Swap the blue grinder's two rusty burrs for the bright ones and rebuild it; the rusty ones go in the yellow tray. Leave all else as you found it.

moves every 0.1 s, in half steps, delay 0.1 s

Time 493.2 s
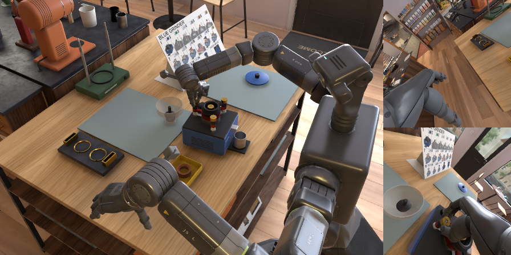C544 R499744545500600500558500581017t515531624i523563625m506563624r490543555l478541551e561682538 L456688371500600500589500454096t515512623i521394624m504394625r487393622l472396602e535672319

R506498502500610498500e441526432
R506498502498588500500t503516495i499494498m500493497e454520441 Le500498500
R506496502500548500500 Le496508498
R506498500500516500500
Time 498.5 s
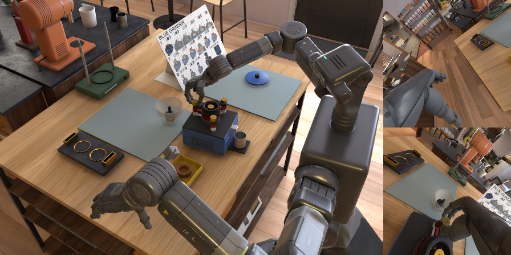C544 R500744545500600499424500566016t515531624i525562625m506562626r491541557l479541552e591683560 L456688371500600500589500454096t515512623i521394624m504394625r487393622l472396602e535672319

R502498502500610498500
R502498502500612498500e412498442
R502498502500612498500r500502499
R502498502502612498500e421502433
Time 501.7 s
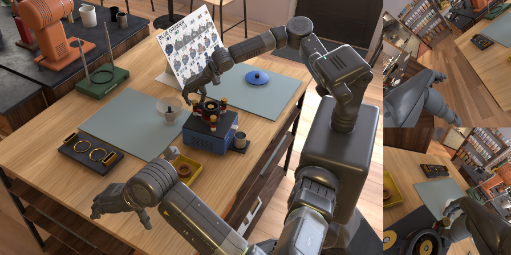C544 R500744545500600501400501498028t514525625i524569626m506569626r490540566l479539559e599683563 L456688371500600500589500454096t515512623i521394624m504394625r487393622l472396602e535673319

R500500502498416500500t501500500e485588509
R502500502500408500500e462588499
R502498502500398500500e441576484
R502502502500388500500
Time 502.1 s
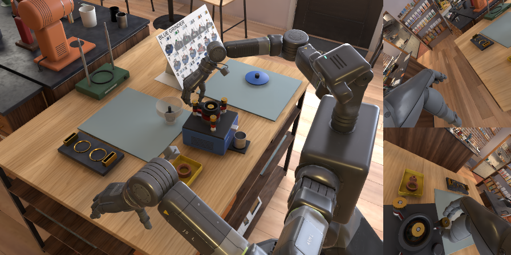C544 R500743545500600500413501450028t514525625i524569626m506569626r490540566l479539559e596695564 L456688371500600500589500454096t515512623i521394624m504394625r487393622l472396602e535672318

R500498500498382500500
R502496498498398500500
R502496498500442500500
R502496500502478500500
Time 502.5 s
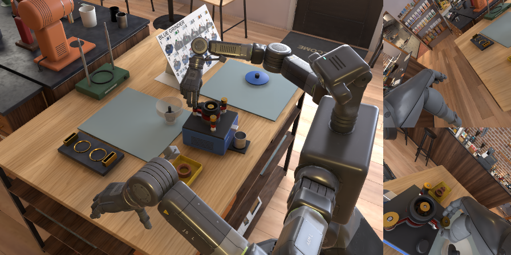C544 R500744545500600499470499405028t515525625i524569626m506569626r490540566l479539559e578703556 L456688371500600500589500454096t515512623i521394624m504394625r487393622l472396602e535673319

hold
R504498502
hold
hold
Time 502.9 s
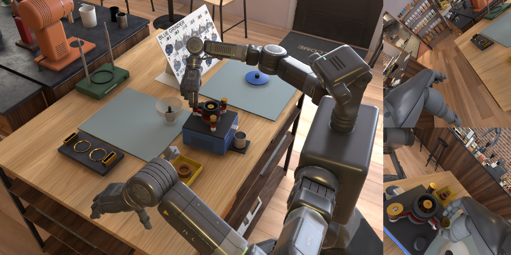C544 R500744545500600500479500402028t515525625i524569626m506569626r490540566l479539559e575702554 L456688371500600500589500454096t515512623i521394624m504394625r487393622l472396602e535673319

R502498500500502500500t500506500i500494500m500494500
R502498502
R502498502500504500500t500506500i500494500m500494500
R502498500500510500500t500500499i500494500m500494500
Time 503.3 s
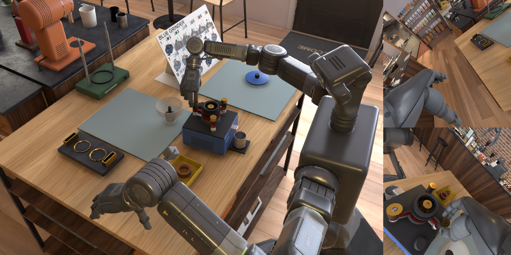C544 R500744545500600500478500402020t515529625i524564626m506564626r490540566l479539559e575702554 L456688371500600500589500454096t515512623i521394624m504394625r487393622l472396602e535673319

R502498500500546500500t501508498i500497499m500497499e552498529
R502500502500586500500t502515496i499495498m499495497r500500497l500500498
R506498504500608502500t502522493i499495497m499494496
R506498502500610502500t502516495i499495498m500494497r500500497l501500497e593482540
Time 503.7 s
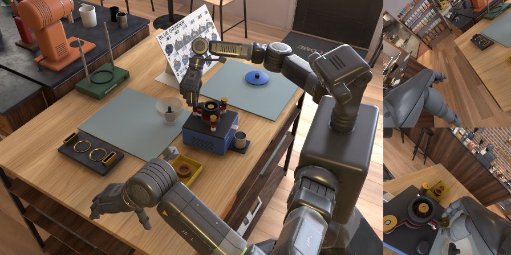C544 R500744545501600501451501413018t515529625i524562625m506562626r490540565l479539559e584702559 L456688371500600500589500454096t515512623i521394624m504394625r487393622l472396602e535673319

R502496500500602502500t502514496i499494498m500493497r500500497
R502496498498594502500t503514496i498492498m500491496r500500497l501501498
R502496500500590502500t503516495m499490496r500500497l500500498
R502498500500588500500r500500497l500500498
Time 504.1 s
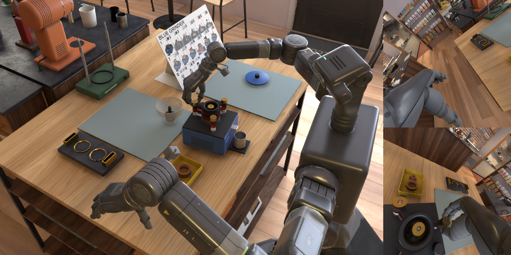C544 R500744545500600500404500472016t514531624i524562625m506563625r490540561l479540555e600697565 L456688371500600500589500454096t515512623i521394624m504394625r487393622l472396602e535673319

R500498500500588500500i499492497l500500498
R500496500500592500500r500501498l500501498
R502498500500600500500
R500496502502608500500t509516495r499501498l500501498
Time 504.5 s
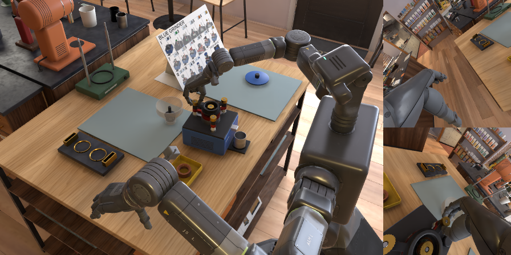C544 R500744545500600500405500532015t508532623i524562625m505563625r491540558l479540553e597693564 L456688371500600500589500454096t515512623i521394624m504394625r487393622l472396602e535673319

R500496502502614500500t514515496i498492498r499501499e422480467
R500496498500618500500i497490497m500494497l500501499
R498496496500622500500t517512497i497489497m500497499r500502499
R496498496500622498500t516513496i497488496m501500500e400500441
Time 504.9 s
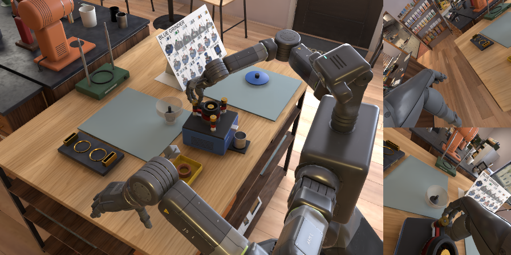C544 R501744546499600499445500583009t507535622i524563625m505556623r490541557l478541551e586691559 L456688372500600500589500454096t515512623i521394624m504394625r487393622l472396602e535672319

R496498496502620498500e403486432
R494498498502620498500e409462422
R494500500502620498500e414452412 Le500498500
R494498502500608498500e426458415
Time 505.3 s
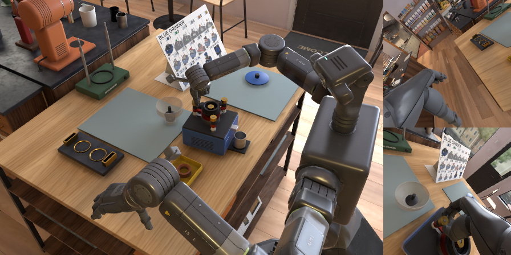C544 R501744545500600500522500597011t511534623i524564626m506556623r490543556l478542551e569688548 L457688371500600500589500454096t515512623i521394624m504394625r487393622l472396602e535673319

R494496504500568500500
R494496506500526500500
hold
Rt513514496i498486495
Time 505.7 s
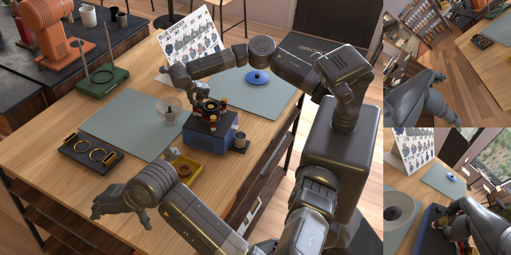C544 R501744544500600500566500575012t510534623i524564626m506557623r490543556l478542551e560683537 L457688371500600500589500454096t515512623i521394624m504394625r487393622l472396602e535672318

Rt512513496i498487495
Rt506506499i499494498m499500500
R494498506500500500500t500500499i500501500m500501500e499490492
Rt501499500i500501500e495486488
R496496506500502500500t501498500i500502500m501502500
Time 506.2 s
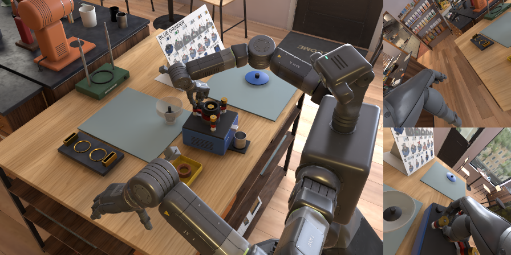C544 R500744544500600500566500575013t509533623i524564625m506558623r490543556l478542551e560683537 L457688371500600500589500454096t515512623i521394624m504394625r487393622l472396602e535672319

R496484506t502498500i500503500m501503500
R498468504t502497500i499504500m501504500
R494458506500480500500t504494501m500508501r500500503l500498504e508470497
R491458509500452500500t505494501i500502500m500508501r500499504l500499503e518460507
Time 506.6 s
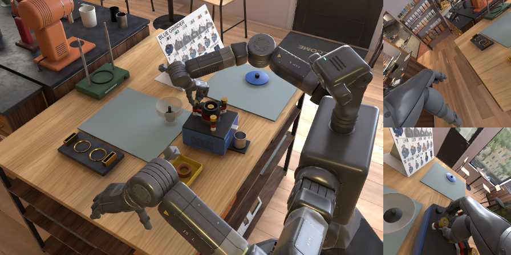C544 R500741545500600500566500575022t510529623i523569626m507563623r490543556l478542551e560679536 L456688371500600500589500454096t515512623i521394624m504394625r487393622l472396602e535673319

R475482518500428500500t504496501m500505501r500498507l501498506
R458510531500416500500
R445536542500410498500m500500501r500501503l500500503
R439544546500406500500r500500502l500500502
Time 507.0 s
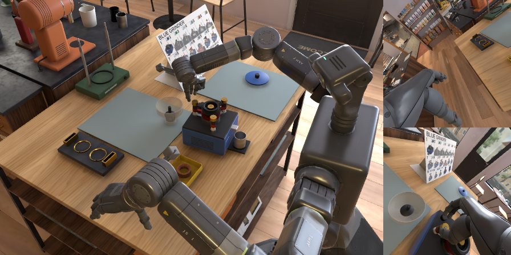C544 R493739549500600500522500597031t515524624i524570626m507569625r490541563l479539557e564677540 L456688371500600500589500454096t515512623i521394624m504394625r487393622l472396602e535673319

R437548544500406500500r500500502
R437546544500406502500i500499500
R441542544500412502500r500499501
R449538540500420502500l500500501e511540521
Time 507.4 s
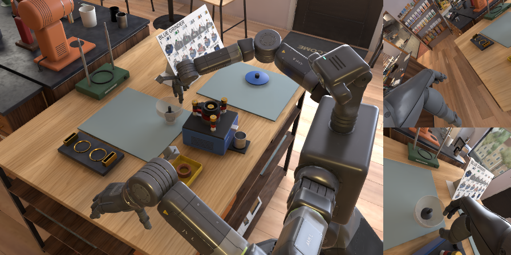C544 R480749558501600500460500592030t515524624i524569626m507569626r490541565l478539559e568685546 L456688371500600500589500454096t515512623i521394624m504394625r487393622l472396602e535673319

R458530533500436502500e503536512
R470524526500452502500e498530506
R481512515500472502500
hold
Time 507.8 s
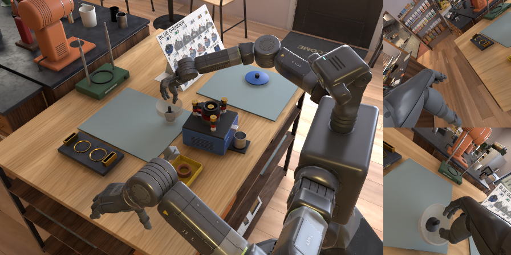C544 R473754563501600500429500570030t515524624i524569626m507569626r490540566l478539560e568690547 L456688371500600500589500454096t515512623i521394624m504394625r487393622l472396602e535673319

R500498502
R504498502498500502500
hold
R502500502
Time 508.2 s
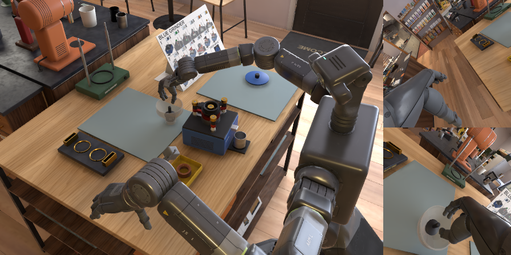C544 R472755564500600500425500566030t515524624i524569626m507569626r490540566l478539560e569691548 L456688371500600500589500454096t515512623i521394624m504394625r487393622l472396602e535673319

hold
hold
Ri500502500
Rt500490501i500514500m500506500r500500503
Rt500470500i500533496m499524499r499504520l501499510
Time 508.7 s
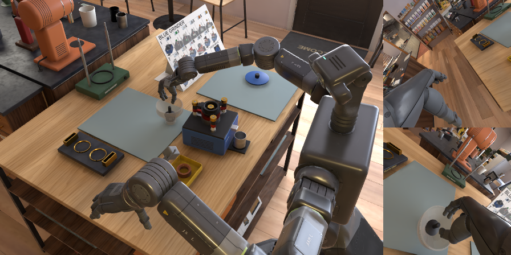C544 R472755564500600500425500566030t515524624i524569626m507569626r490540566l478539560e568691548 L456688371500600500589500454096t515512623i521394624m504394625r487393622l472396602e535673319

Rt500453491i498548487m499542493r497531544l498512535
Rt499454482i497542484m498546486r497575539l493550543
Rt500469482i498527485m498536484r498578517l490579516
Ri499512492r501551496l493567490
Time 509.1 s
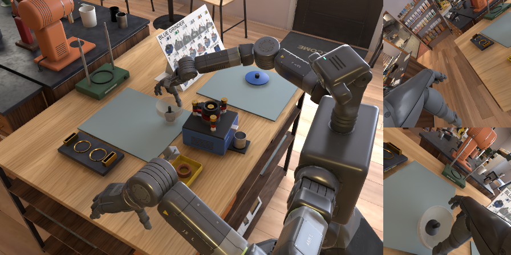C544 R472755564500600500425500566096t515478618i522618615m506611619r487573613l476554598e568691548 L456688371500600500589500454096t515512623i521394624m504394625r487393622l472396602e535673319

Rr501518493l498533483
Rr500511494l501511490
R502502500t500502501i500499501r500505498l501504496
R500516498t500503502i500498501m500498501r500502500
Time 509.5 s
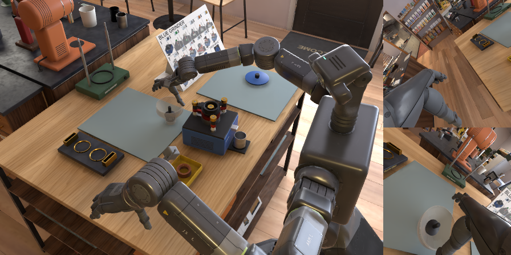C544 R472755564500600500425500566096t515463606i521630607m504630609r488626607l470621588e568691548 L456688371500600500589500454096t515512623i521394624m504394625r487393622l472396602e535673319

R500532496i500497502m500497502
R500540498t500503502m500499501
R502538500t500499499i500501499
R502530502t500501501i500501500m500500501
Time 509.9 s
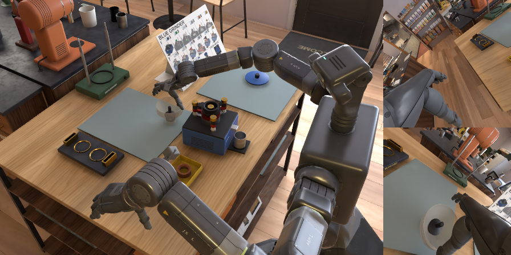C544 R471760563500600500425500566096t515467608i521627609m504628610r488628607l470623586e567694547 L456688371500600500589500454096t515512623i521394624m504394625r487393622l472396602e535673319

R502520502t500505504i500498502m500498501
Rt500510507i500494504m500496502
Rt500499499i500499500m500499500
Rt500495497i500502499m500501500
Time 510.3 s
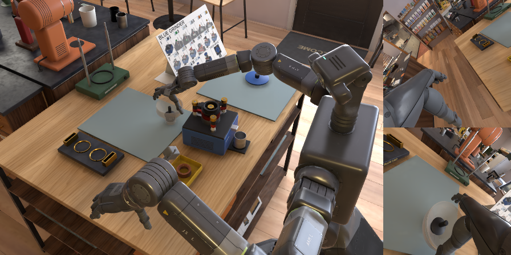C544 R471765563500600500425500567096t515471612i521625611m504626611r488628607l470623586e567697547 L456688371500600500589500454096t515512623i521394624m504394625r487393622l472396602e535673319

Rt500494496
hold
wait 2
R504496502
hold
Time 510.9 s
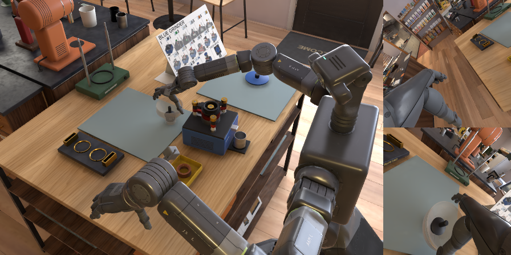C544 R471765563500600500425500566096t515467609i521627610m504627611r488628607l470623586e567697547 L456688371500600500589500454096t515512623i521394624m504394625r487393622l472396602e535673319

hold
hold
R502498502500498500500t500503503i500496503m500496503r500496503l501496504
Rt500509507i500490508m500490508r500491508l502491509
Rt500512508i500488509m500488509r500488509l501490510
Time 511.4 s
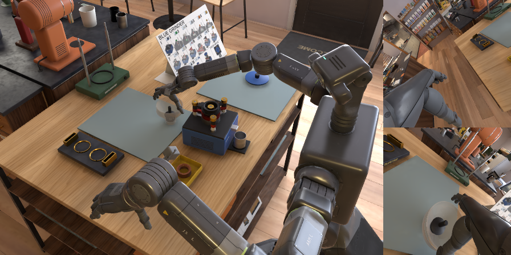C544 R471765564500600500425500566096t515468611i521625611m504625613r488625609l471620589e567697547 L456688371500600500589500454096t515512623i521394624m504394625r487393622l472396602e535673319

R504498500500502500500i500487508m500488508r500488508l501491508
Rt500504503i500487508m500487507r500487507l500489508
R502498502500500500500t500493496m500488505r500488505l500490507
Rt500497498i500496501m500499500r500496502l500496502
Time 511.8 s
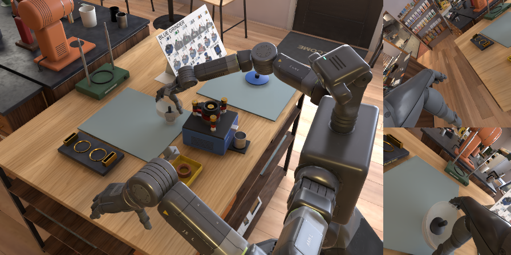C544 R471764564500600500425500566096t515477617i521613621m504610623r488609620l472607601e567697547 L456688371500600500589500454096t515512623i521394624m504394625r487393622l472396602e535673319

R504504498t501515506i499491502m500500499
Rt501523509i499488502m500497499
Rt501515506i500490502m500497500
Rt501517505i500483505m500492503r500496501l499500500
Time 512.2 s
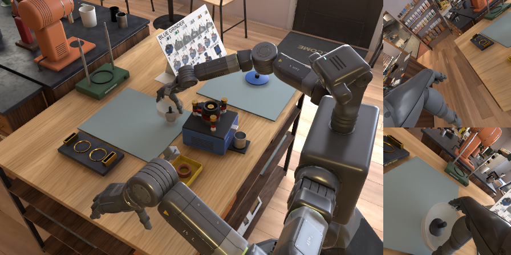C544 R471764563500600500425500566096t515479619i521610622m504609623r488607621l472602604e567696547 L456688371500600500589500454096t515512623i521394624m504394625r487393622l472396602e535673319

R500504504t499516504i500483505m500489503
R500496504t499516504i500481505l500501500
R500482502t499517504i500479505m500488502r500496501
R504458500e506474504
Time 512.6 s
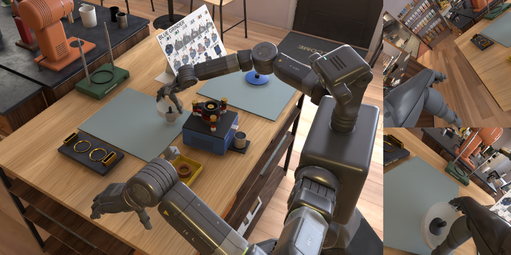C544 R472764563501600499425501566096t516480619i521609622m504608624r488604622l472601604e567696547 L456688371500600500589500454096t515512623i521394624m504394625r487393622l472396602e535673319

R510430495t497519504i500479505e515458507
R523408488t496521504i500479505e529444514
R535394480e539438517
R543388477t496522505i500477505m500487502r500496501e543438517
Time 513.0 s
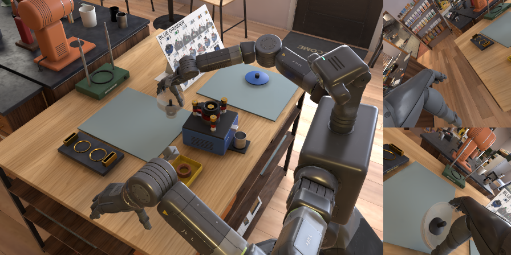C544 R474750562500600500425500566096t516480620i521609622m505608624r487604622l472602604e570689549 L456688371500600500589500454096t515512623i521394624m504394625r487393622l472396602e535673319

R544388475500498500500e543438513
R548394471t497524505i500476505e547442511
R554394466e549446511
R565404460500498500500t498527505i499475505m499487502e555450512
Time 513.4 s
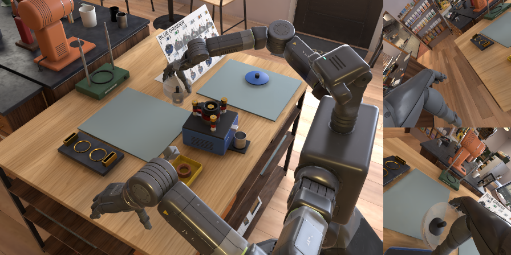C544 R482729557500600500425500566096t515480619i522608623m505608624r487603622l472602604e579677552 L456688371500600500589500454096t515512623i521394624m504394625r487393622l472396602e535673319

R577420453e559454512
R591446446t498528505i499474505m499486502r501496501e567464516
R596466441498498498500t497529505i500473505m500485501e569476517
R594480444t497530505i500472505e563484516
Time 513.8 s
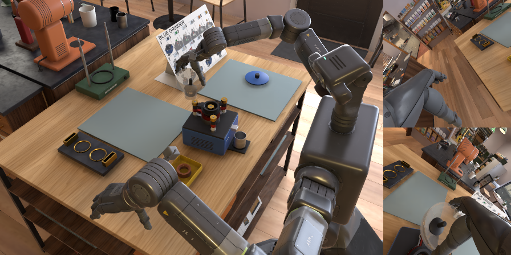C544 R498716547499600501424499565096t515480619i521608623m504608624r488603622l472602604e591668555 L456688371500600500589500454096t515512623i521394624m504394625r487393622l472396602e535673319

R585486450e555488512
R567490459
R548492471i499471505m499484502
R527494484
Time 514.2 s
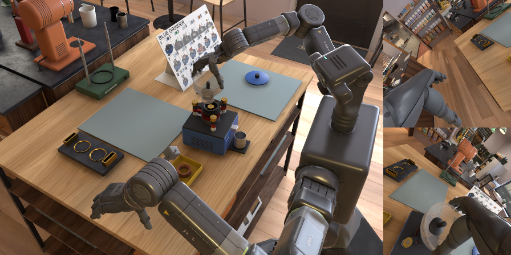C544 R514713537499600500424499564096t515480619i522608623m505608624r488603622l472602604e604666558 L456688371500600500589500454096t515512623i521394624m504394625r487393622l472396602e535673319

hold
hold
Rt497529505r500495501
hold
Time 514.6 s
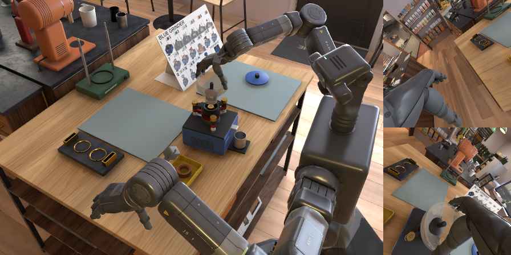C544 R515713536500600500424500564096t515480620i521608623m504608624r488603622l472602604e605665558 L456688371500600500589500454096t515512623i521394624m504394625r487393622l472396602e535673319

R502500502500498500500
hold
R499508508500500496500
R495516512500500494500t497528505i500470505r501495501
R497526512
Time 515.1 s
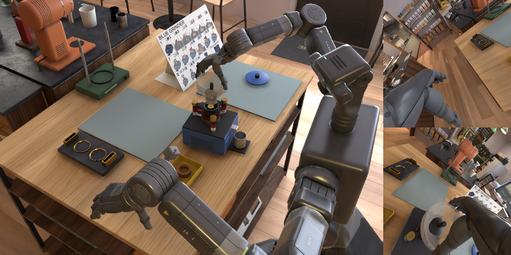C544 R515714537502600500423501564096t515480620i521608623m504608624r488603622l472602604e604666558 L456688371500600500589500454096t515512623i521394624m504394625r487393622l472396602e535673319

R498532506500500498500
R502530502
R502524502
R502514502
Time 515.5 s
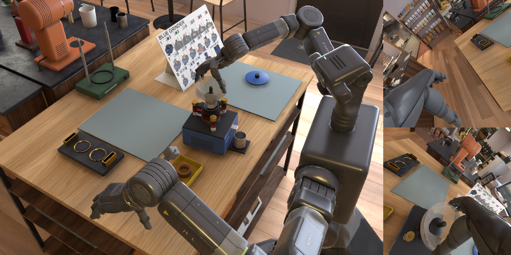C544 R514719537503600500423503564096t515480620i522608623m505607624r488603622l472602604e603668559 L456688371500600500589500454096t515512623i521394624m504394625r487393622l472396602e535673319

hold
hold
Ri499469505
hold
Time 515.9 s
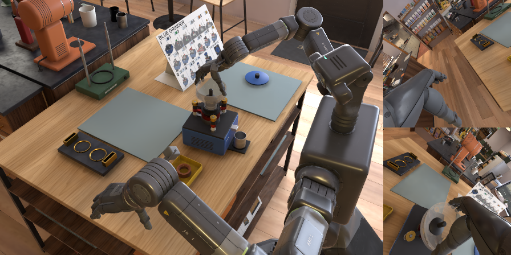C544 R514721537503600500423503564096t515480620i522608623m505608624r488603622l472602604e603669559 L456688371500600500589500454096t515512623i521394624m504394625r487393622l472396602e535673319

hold
hold
R500498504
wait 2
R500506502
R500514502i499468505r501494501
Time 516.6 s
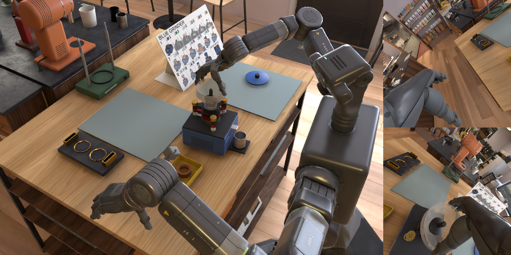C544 R514721538504600500423503564096t515480620i521608623m504608624r488603622l472602604e602669559 L456688371500600500589500454096t515512623i521394624m504394625r487393622l472396602e535673319

R500518504e500500500
R500518504
R500522502
R500530502
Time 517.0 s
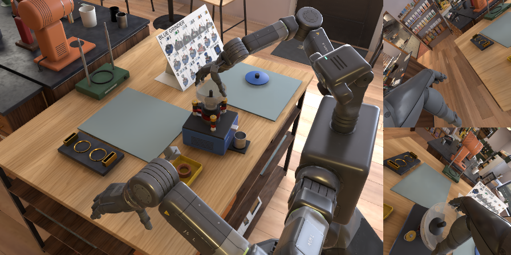C544 R514723537503600500423503564096t515479620i521608623m504607624r488603622l472602604e602669559 L457688371500600500589500454096t515512623i521394624m504394625r487393622l472396602e535673319

R500534504
R500538506t502539506i499477505m500487502r500496501
R500540504
R498538504
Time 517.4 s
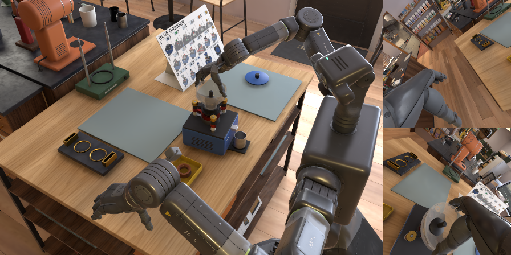C544 R515723537503600499423502564096t515479620i521608623m504608624r488603622l472602604e602670559 L457688371500600500589500454096t515512623i521394624m504394625r487393622l472396602e535672319

R498530506
R498522506
R500514504
R500508504
